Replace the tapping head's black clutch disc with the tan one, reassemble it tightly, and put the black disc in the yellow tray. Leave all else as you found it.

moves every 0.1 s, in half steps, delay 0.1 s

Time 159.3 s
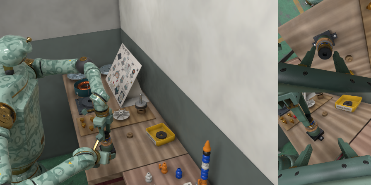C531 R451723485525560576595500469074e381687398 L446722516500600500524500597050e420658583

L498498500498392500500
L498500500498390500500
L500500500498392498500
L500498500500392498500
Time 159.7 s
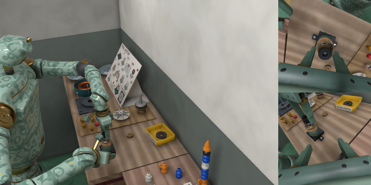C531 R451723485525560576595500469074e381687398 L446722516500600500447500585050e420662584

L498500500500390498500
L498500498498390498500
L498500498498392498500
L498498500498392500500
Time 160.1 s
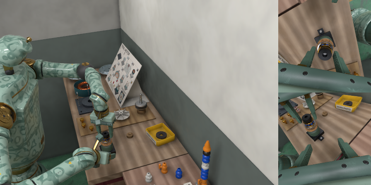C531 R451723485525560576595500469074e381687398 L446722516500600500402500520050e420666584

L498498500498398500500
L500500500500434498500
hold
L498498500500498500500
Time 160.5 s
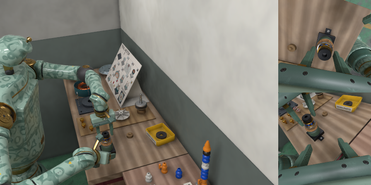C531 R451723485525560576595500469074e381687398 L446722516501600500407501462050e419670583

L498498500
L498498500500500500460
L498500500500500500460
L498500502500500500462
hold
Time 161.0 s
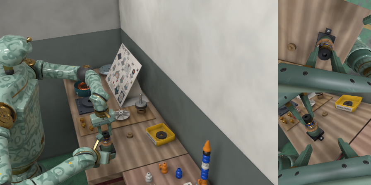C531 R451723485525560576595500469074e381687398 L446722516500600500407500462035e419670583

L498500502500504500500
L498500502500526500500
L498500502500554500500
L498500502502578502500
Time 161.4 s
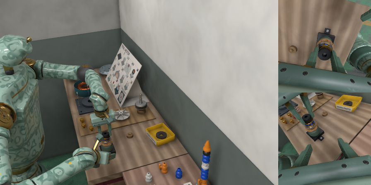C531 R451723485525560576595500469074e381687398 L446722516500600500403500475035e419670584

L500500502502596502500
L501500504502602502500
L501500504502604502500
L501500504504606501500e500484500
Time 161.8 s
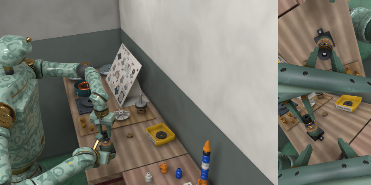C531 R451723485525560576595500469074e381687398 L446722516500600499409500542034e420666584

L503500504504604499500
L503500504504604499500
L503500504504606499500
L504500501504606499500
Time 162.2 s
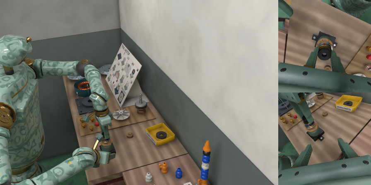C531 R451723485525560576595500469074e381687398 L445722516500600499464501593034e420662584

L504500501504604499500
L504500501504604499500
L504500501506604499500
L504498501506604499500
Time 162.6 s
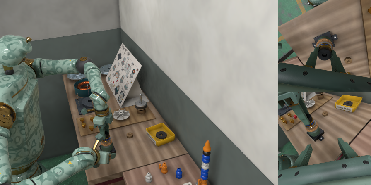C531 R451723485525560576595500469074e381687398 L445723517499600498539502592034e420658584

L504498499506604499500
L504498499504606497500
L504498499504606497500
L504498499504606497500
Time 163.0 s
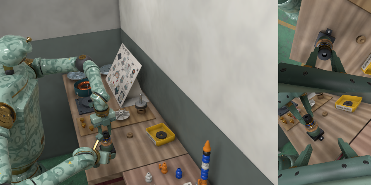C531 R451723485525560576595500469074e381687398 L445723517498600499592502540034e420655583

L504498499504606497500e499492494
L504498497504606497500
L502498498502602498500
L502498498502592498500
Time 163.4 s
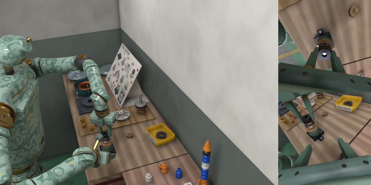C531 R451723485525560576595500469074e381687398 L446723517499600500594501465034e419653582

L502498498502578498500
L502498500502568500500
L502498500502564500500
L502498500500556500500
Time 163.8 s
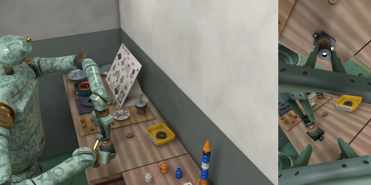C531 R451723485525560576595500469074e381687398 L446723517499600501564501423036e419651582

L500498498500550500500
L500498500500546500500
L500498500500542500500
L500498500502546500500
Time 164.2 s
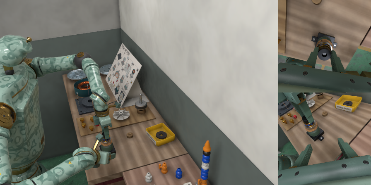C531 R451723485525560576595500469074e381687398 L446723517500600500536500407035e419650581

L498498500502544500500
L498498500500528500500
hold
hold
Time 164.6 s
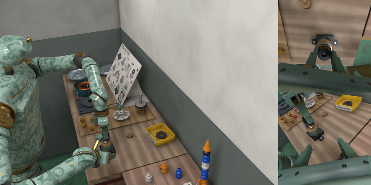C531 R451723485525560576595500469074e381687398 L446723517500600500514500401035e419649581

L498498500500504500535
hold
hold
hold
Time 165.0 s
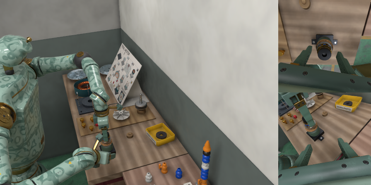C531 R451723485525560576595500469074e381687398 L446723517500600500512500401070e419649581

hold
L498490500
L498476500
L498456502
L497442505
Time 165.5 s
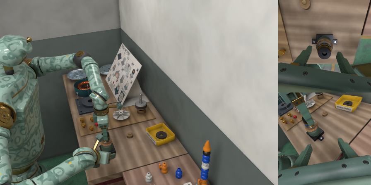C531 R451723485525560576595500469074e381687398 L446720517500600500512500401070e419648582

L491434516
L484438532
L472450556
L463462574
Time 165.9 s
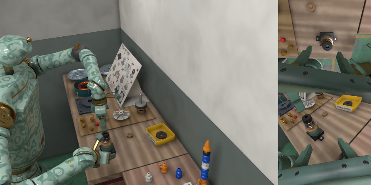C531 R451723485525560576595500469074e381687398 L444708520501600500512500401070e417639586

L459470585500498502500
L457474586
L460478579
L466482568
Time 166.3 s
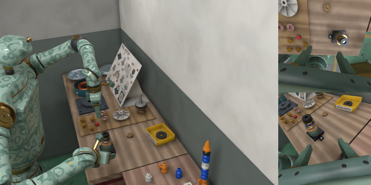C531 R451723485525560576595500469074e381687398 L437700537501600500512500401070e412633605

L476488547
L485492529
L492496514
hold
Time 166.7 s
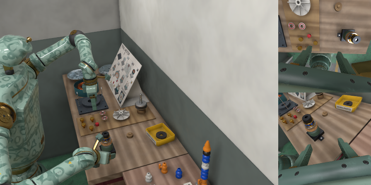C531 R451723485525560576595500469074e381687398 L431698548501600500512500401070e407631615

hold
hold
hold
hold
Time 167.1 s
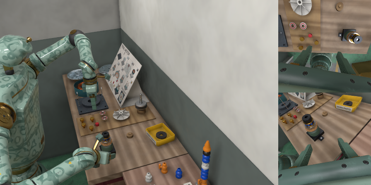C531 R451723485525560576595500469074e381687398 L431698548500600500513500401070e407631616

hold
hold
hold
hold
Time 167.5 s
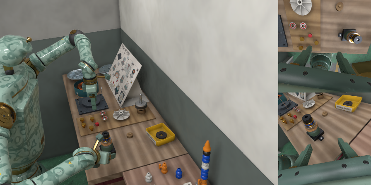C531 R451723485525560576595500469074e381687398 L431698548500600500513500401070e407631616

done
